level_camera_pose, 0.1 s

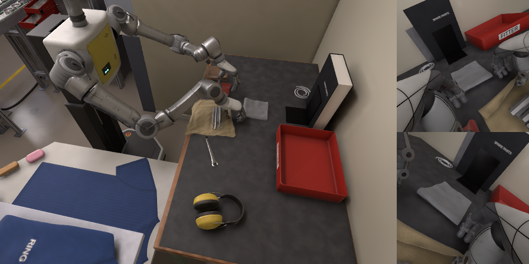R 174 880 799, 6 100 5, 99 -5 -9, 34, tips 14 25 134, 25 76 135, 6 76 135, -11 76 131. L 148 824 962, -6 98 -20, -97 -1 25, 50, tips 13 -18 134, 25 -83 135, 6 -83 135, -11 -85 131. Base. Camera 1820, -1 78 62, 100 1 0
R543720450506600505599495491034t500500500i500500500m500500500r500500500 L537706490494598480403499525050t500500500i500500500m500500500r500500500 B500500500

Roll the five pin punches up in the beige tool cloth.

R543720450506600505599495491027t501502500i500495500m500495500r500496500 Li500501500
